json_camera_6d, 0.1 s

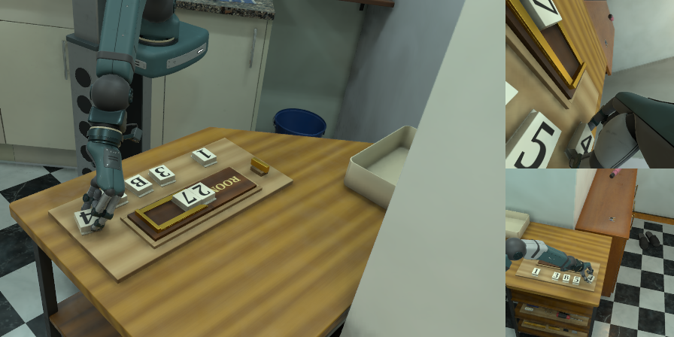R -305 91 924, -50 83 25, 52 52 -67, 27, tips 15 16 124, 15 73 125, 7 44 69. Camera 660, 14 -82 -56
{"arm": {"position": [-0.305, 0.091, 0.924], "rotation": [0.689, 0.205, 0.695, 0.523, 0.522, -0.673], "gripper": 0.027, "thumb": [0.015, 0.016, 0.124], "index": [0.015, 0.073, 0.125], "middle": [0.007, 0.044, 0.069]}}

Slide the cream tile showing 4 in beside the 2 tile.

{"arm": {"position": [-0.303, 0.079, 0.916], "rotation": [0.689, 0.207, 0.695, 0.523, 0.522, -0.674], "gripper": 0.012, "thumb": [0.016, 0.026, 0.123], "index": [0.016, 0.063, 0.123], "middle": [0.007, 0.044, 0.066]}}
